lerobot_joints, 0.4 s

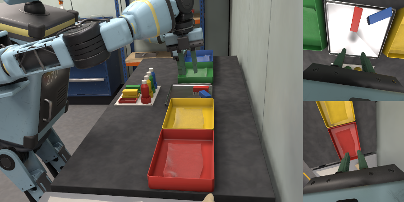R joints 118 17 -85 65 -90 97 -40, 604 -116 319, 13 -1 -99, 99 -4 13, 24. L joints 84 56 -63 77 75 -92 7, 546 449 134, 5 0 -100, -17 -99 -1, 44. Torso joints 475. Base. Camera 632 -1043 618, -16 91 -39, 99 13 -8
{"right_j1.pos": 118.0, "right_j2.pos": 16.9, "right_j3.pos": -84.7, "right_j4.pos": 64.8, "right_j5.pos": -90.2, "right_j6.pos": 97.4, "right_j7.pos": -39.8, "right_grip.pos": 22, "left_j1.pos": 84.1, "left_j2.pos": 55.8, "left_j3.pos": -62.9, "left_j4.pos": 76.5, "left_j5.pos": 75.0, "left_j6.pos": -91.9, "left_j7.pos": 7.3, "left_grip.pos": 40, "t1.pos": 474.9, "forward.pos": 0.0, "left.pos": 0.0, "turn_left.pos": 0.0}

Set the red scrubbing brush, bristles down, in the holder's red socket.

{"right_j1.pos": 118.0, "right_j2.pos": 17.0, "right_j3.pos": -84.7, "right_j4.pos": 64.9, "right_j5.pos": -90.2, "right_j6.pos": 97.4, "right_j7.pos": -39.8, "right_grip.pos": 22, "left_j1.pos": 87.7, "left_j2.pos": 40.3, "left_j3.pos": -64.2, "left_j4.pos": 49.6, "left_j5.pos": 70.3, "left_j6.pos": -87.4, "left_j7.pos": -4.4, "left_grip.pos": 40, "t1.pos": 474.9, "forward.pos": 0.2, "left.pos": -0.1, "turn_left.pos": 0.0}
